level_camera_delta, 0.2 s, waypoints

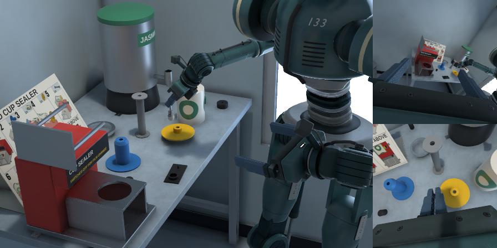R -86 944 1881, -53 79 31, 52 1 85, 5. L 124 626 1054, -72 14 68, 65 -19 74, 110. Base. Camera 1114, -2 48 88, 100 3 0

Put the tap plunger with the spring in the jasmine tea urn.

R489482564501513500495 L500500500 B500500500
